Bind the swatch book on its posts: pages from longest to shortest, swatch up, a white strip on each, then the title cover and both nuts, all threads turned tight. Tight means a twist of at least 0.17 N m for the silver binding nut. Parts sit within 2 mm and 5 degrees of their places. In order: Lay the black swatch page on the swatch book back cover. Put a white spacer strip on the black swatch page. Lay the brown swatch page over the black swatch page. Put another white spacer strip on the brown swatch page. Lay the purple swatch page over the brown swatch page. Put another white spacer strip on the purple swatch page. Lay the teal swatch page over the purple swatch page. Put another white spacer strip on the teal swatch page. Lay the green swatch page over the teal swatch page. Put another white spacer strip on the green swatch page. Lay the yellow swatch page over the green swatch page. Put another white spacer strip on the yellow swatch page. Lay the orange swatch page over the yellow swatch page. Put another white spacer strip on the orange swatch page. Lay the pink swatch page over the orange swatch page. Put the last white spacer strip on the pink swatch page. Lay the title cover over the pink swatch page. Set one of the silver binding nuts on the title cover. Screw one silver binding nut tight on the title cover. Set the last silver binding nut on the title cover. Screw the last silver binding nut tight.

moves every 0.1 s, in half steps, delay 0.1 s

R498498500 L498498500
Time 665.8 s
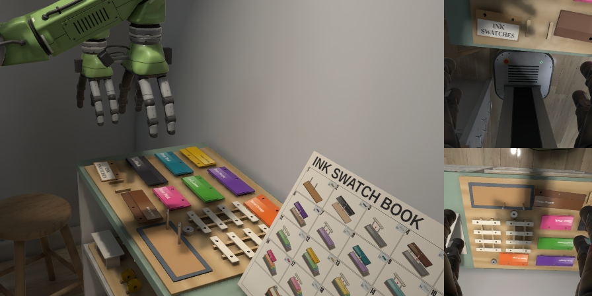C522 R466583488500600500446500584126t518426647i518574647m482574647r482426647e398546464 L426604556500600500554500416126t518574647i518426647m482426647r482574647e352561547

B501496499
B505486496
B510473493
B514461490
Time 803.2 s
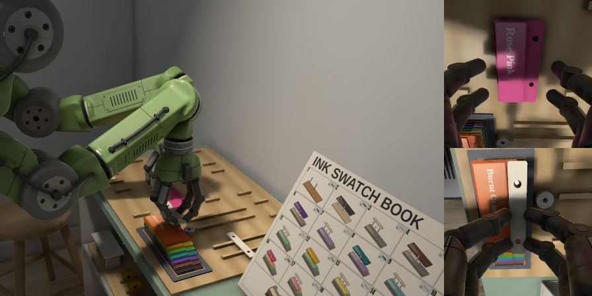C522 R483637489500600500587500548010t518487646i518514646m482513645r482486645e430595436 L476642534500600500588500548068t518542647i518458647m482458647r482542647e401595522

R498504500500498500500t501522488i500468482m500470483r500530484
R498506500
R498506500
R498506500t500523488i500467481m500469483r500531483
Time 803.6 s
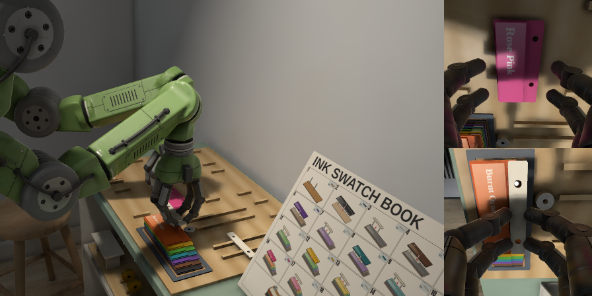C522 R483638489500600500587500549010t519487646i518514646m482513645r482486645e430596436 L476642534500600500588500548068t518542647i518458647m482458647r482542647e401595522

R498504498i500466480m500468482r500532482
R498502498t499523487m500468481
hold
hold
hold
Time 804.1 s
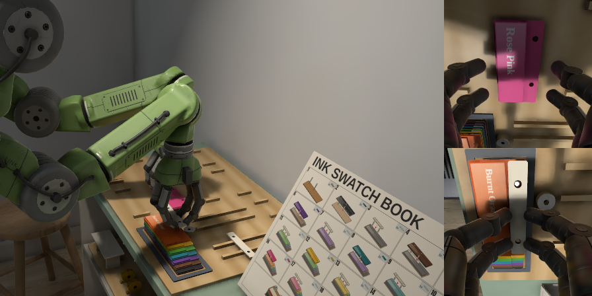C522 R483639489500600500587500549010t518487646i518514646m482513645r482487645e430596436 L476642534500600500588500548068t518542647i518458647m482458647r482542647e401595522

Rt500524487i500465478m500466480r500533480
hold
Rt500525486i500464477m500465479r500534479 Le502510500
R498500500500498500500 L498506498
L498514500
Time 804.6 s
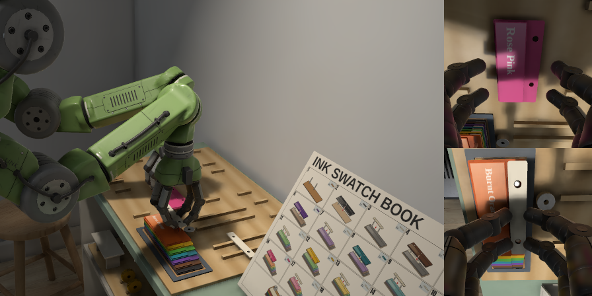C522 R483639489500600500587500550010t518487646i518514646m482513645r482487645e430597436 L476643534500600500588500548068t518542647i518458647m482458647r482542647e402596522

R498500500 L500520500
R498504500 L498526500
R498508500 L498524498
R498508500 L498520498
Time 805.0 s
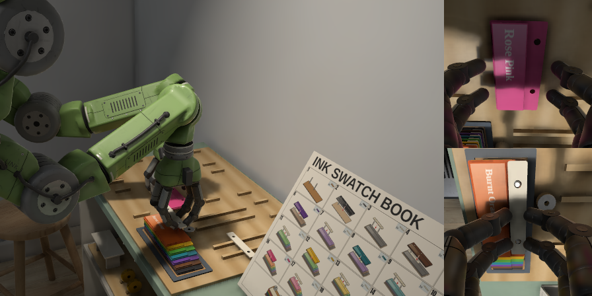C522 R483640489500600500587500550010t518487646i518514646m482513645r482487645e430597436 L476648534499600500588501548068t518542647i518458647m482458647r482542647e401598522

L498512500
L498508500
hold
hold
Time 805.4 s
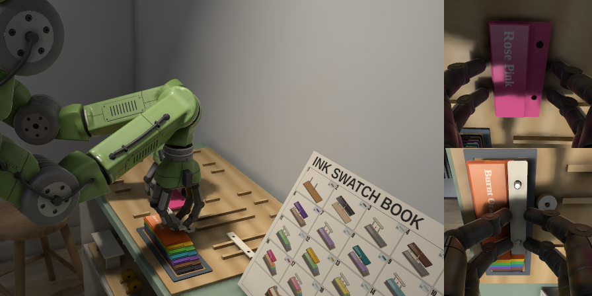C522 R483640489500600500587500550010t518487646i518514646m482513645r482487645e430598436 L476650534500600500588500548068t518542647i518458647m482458647r482542647e401599522

hold
Rt500516492i500476488m500477489r500522489 Lt500495500i500504500m500505500r500495500
Rt500503499i500495499m500496499r500504499 Lt500490500i500510500m500510500r500490500
Rt500499500i500501500m500501500r500499500 Lt500488500i500512500m500512500r500488500
Rt500499500i500501500m500501500r500499500 Lt500488500i500512500m500512500r500488500
Rt500499499i500501499m500501499r500499499 Lt500498499i500503499m500503499r500497499
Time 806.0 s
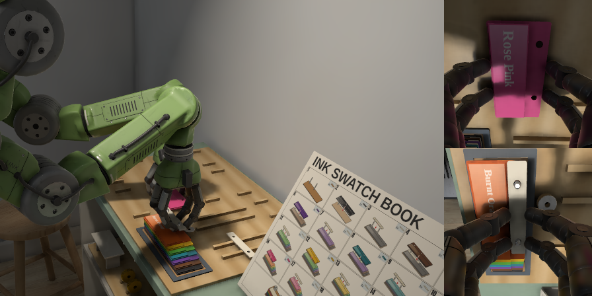C522 R483640489500600500587500550014t519485646i518516646m482515646r482485646e430598436 L476650534500600500588500548054t518535647i518464647m482465647r482535647e401599522

Rt500498500i500502500m500502500r500498500 Lt500493498i500511498m500511498r500490498
Rt500497500i500503500m500503500r500497500 Lt500488496i500519495m500519495r500482495
Rt500497500i500503500m500503500 Lt500485497i500522495m500522495r500479495
Rt500497500
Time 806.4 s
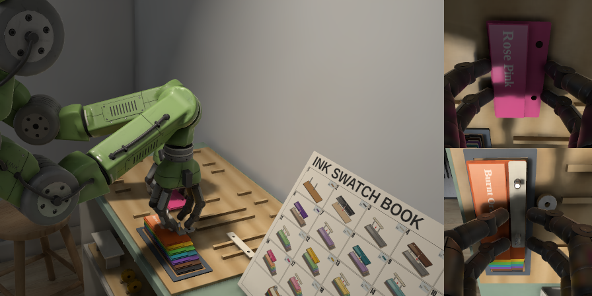C522 R483640489500600500587500550020t519482646i518518646m482518646r482482646e430598436 L476650534500600500588500548052t518534646i518465646m482465646r482534646e401599522

Ri500502500m500502500r500498500 Lt500486497
R498496498t500498501m500502501r500498501 L498496500
R498486498 L498486498
R504472498 L496472494
R516460497 L489458482
